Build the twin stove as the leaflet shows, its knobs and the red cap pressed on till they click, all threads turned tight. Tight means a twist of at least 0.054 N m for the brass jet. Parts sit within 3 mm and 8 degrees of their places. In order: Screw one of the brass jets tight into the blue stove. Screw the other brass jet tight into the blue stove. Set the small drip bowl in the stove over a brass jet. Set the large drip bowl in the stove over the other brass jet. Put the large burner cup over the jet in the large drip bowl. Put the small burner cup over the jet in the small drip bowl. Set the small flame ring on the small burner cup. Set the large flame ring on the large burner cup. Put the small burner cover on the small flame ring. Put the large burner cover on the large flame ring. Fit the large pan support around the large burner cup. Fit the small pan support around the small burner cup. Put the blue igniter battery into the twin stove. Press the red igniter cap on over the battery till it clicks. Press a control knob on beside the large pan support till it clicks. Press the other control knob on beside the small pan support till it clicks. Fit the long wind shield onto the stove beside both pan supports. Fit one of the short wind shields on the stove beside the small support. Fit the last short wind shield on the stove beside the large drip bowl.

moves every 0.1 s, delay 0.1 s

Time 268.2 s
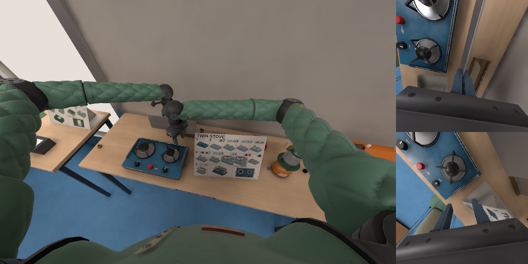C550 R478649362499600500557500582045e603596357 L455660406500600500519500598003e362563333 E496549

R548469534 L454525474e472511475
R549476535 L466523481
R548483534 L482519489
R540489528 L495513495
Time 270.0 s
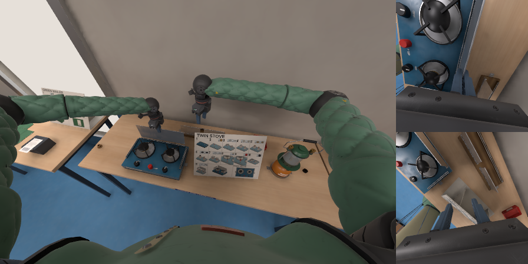C550 R507634384500600500557500582045e629582350 L437673396500600500519500598003e348567320 E496549

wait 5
L501496498500501498500
L500496497500501496500
L499496497500501496500
L500497497500501497500
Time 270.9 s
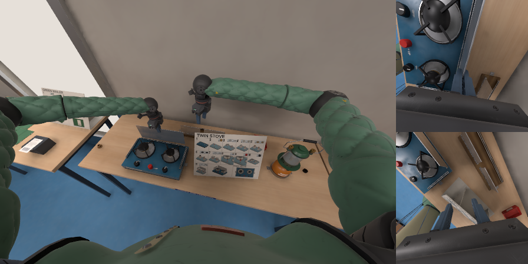C550 R507634384500600500557500582045e629582350 L437672396504600500520500598003e347567319 E496549

L501498498
L501500498
R502499499 L501501498
L501500497
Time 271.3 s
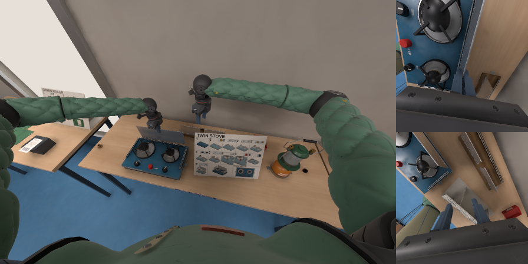C550 R507634385500600500557500582045e629582350 L437673396505600500521499598003e346568318 E496549

L500499496
L500499496
L500499496
L501499497
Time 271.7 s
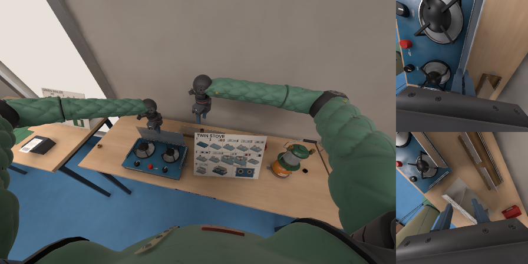C550 R507634384500600500557500582045e629582350 L436673395505600500521499598003e345568318 E496549

L501500499
L501499502
L501499503499499500500
L501498502
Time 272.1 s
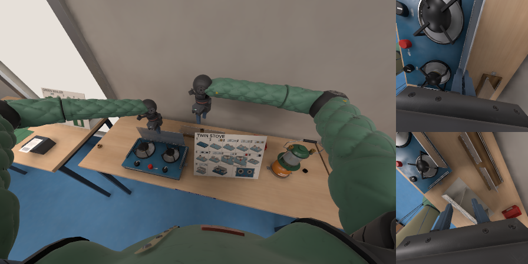C550 R507634384500600500557500582045e629582350 L436674395506600499521500598003e346569318 E496549

L499498500501501500500
L497498499
L495499499
L496499499501500501500
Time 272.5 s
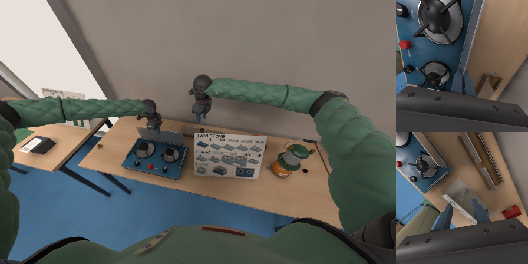C550 R507634384500600500557500582045e629582350 L435675395506600499521500598003e345569317 E496549

L499500499
L502501499500500502500
L503503499501500503500
L502503499501500503500
